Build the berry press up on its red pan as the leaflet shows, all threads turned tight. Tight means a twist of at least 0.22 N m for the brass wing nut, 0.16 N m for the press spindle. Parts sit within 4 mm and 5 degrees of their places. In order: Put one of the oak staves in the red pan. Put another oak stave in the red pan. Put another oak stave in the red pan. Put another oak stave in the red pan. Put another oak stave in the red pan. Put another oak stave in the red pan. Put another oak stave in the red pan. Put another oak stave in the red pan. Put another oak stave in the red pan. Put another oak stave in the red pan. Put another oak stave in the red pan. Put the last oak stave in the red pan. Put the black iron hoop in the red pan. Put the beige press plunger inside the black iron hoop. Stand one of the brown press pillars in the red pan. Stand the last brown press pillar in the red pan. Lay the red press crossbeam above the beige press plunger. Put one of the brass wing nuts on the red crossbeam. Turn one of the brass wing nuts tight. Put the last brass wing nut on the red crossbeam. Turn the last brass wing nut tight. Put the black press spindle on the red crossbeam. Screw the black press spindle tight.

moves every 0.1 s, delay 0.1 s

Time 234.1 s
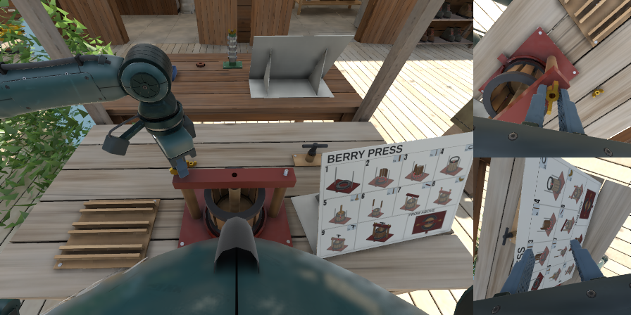C549 R615562311501594534557528423052e633550231 L468587318499600500440499580018e395535299 E500549

L500506500
hold
hold
L500501500500517500500
L500501500500534500500e501497500
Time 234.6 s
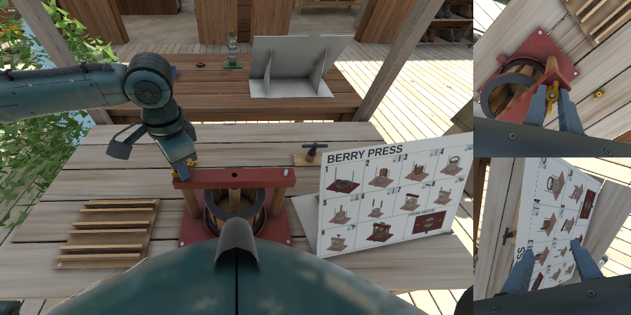C548 R615562311501594534557528423052e633550231 L468590318499600500440500580018e395536299 E500549

L500501500500541500500
L500501500500539500526
L500501500500525500500
L500500500500510500500
hold
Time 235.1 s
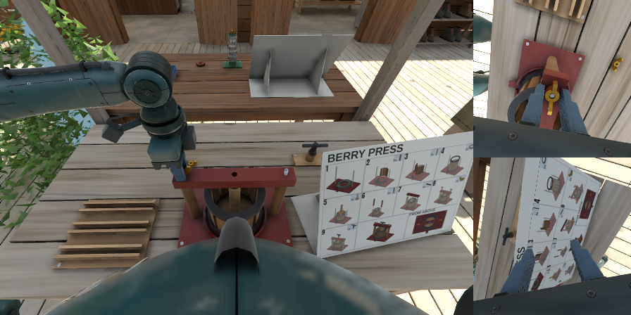C549 R615562311501594534557528423052e633550231 L468589318499600500495500600028e395535299 E500549

hold
L500500500
hold
L500497498
L500494496
L500492496
